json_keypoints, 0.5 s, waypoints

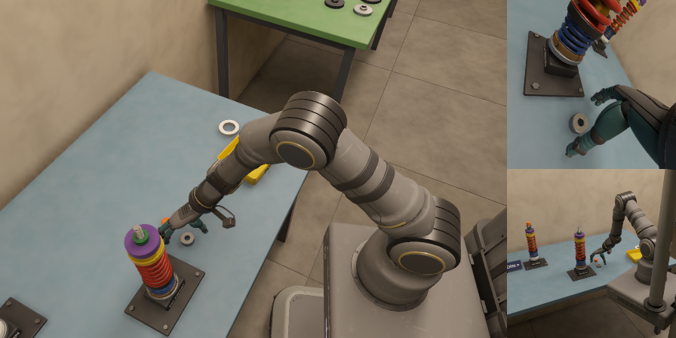R 500 -97 35, 0 0 -100, 93 38 0, 81, tips 13 -8 104, 19 87 104, 5 87 104. Base. Camera 320 298 852, 4 -60 -80, -99 -11 4
{"arm": {"points": [499.7, -97.8, 155.1, 453.2, -116.1, 34.9, 546.4, -78.2, 35.2], "thumb": [12.9, -8.1, 103.7], "index": [19.2, 87.3, 104.0], "middle": [5.0, 87.1, 104.0]}, "base": [0.0, 0.0, 0.000]}

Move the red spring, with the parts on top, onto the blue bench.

{"arm": {"points": [517.7, -135.1, 273.1, 462.8, -79.5, 169.1, 562.1, -63.9, 173.8], "thumb": [12.9, -10.4, 103.8], "index": [20.2, 89.0, 104.3], "middle": [5.0, 89.7, 104.9]}}
